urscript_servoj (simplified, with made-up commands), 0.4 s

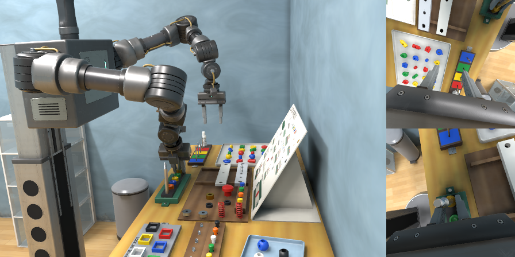R joints 84 5 -118 108 -33 -19 -88, 383 81 41, 0 50 -86, 100 0 0, 23. L joints 114 35 -125 112 -64 10 -107, 493 278 182, 0 0 -100, -100 0 0, 54. Torso joints 729. Base. Camera 687 -1191 502, -18 96 -23, 98 17 -6
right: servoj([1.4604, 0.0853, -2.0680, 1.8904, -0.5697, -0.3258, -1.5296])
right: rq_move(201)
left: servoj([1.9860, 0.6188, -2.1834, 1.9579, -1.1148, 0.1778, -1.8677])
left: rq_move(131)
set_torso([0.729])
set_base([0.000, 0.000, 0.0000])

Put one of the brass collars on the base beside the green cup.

right: servoj([1.4607, 0.0848, -2.0680, 1.8887, -0.5702, -0.3245, -1.5301])
right: rq_move(173)
set_base([0.000, 0.000, -0.0003])
